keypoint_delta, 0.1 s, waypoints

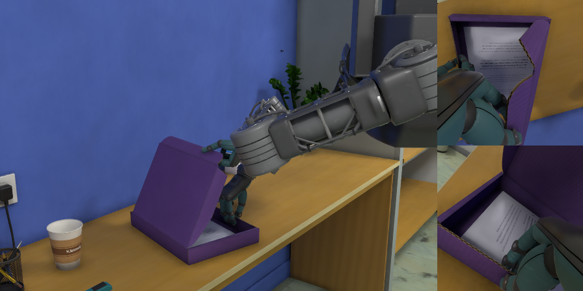R 44 590 1446, 0 100 0, -81 0 -59, 0, tips 15 40 124, 24 52 125, 6 52 125, -10 43 56. L -35 358 1367, -94 8 33, -11 -99 -9, 0, tips 17 -39 124, 22 -55 125, 3 -48 123, -10 -43 56. Base. Camera 1374, 0 24 97, 100 1 0

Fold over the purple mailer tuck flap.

R500499500506500503499501498t504530484i497488495m498483490r500499500 L491506493500486499497486496t499467483i498518492m502506496r500500500 B500500500
